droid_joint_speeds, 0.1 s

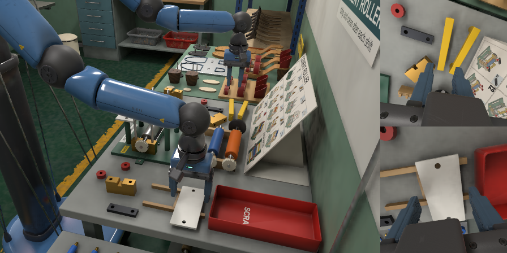R joints 1 34 47 0 -82 -92, 625 -222 894, 0 0 -100, 100 2 0, 77. L joints 9 43 47 0 -90 87, 665 311 980, 0 0 -100, 99 11 0, 32. Torso joints 815. Base. Camera 744 -787 1467, -18 82 -54, 97 24 3

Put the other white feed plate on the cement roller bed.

[0.00, 0.05, -0.24, 0.00, 0.19, 0.00, 0.18, 0.00, 0.00, 0.01, 0.00, -0.01, 0.00, 0.66, 0.000, 0.000, 0.000, 0.00]
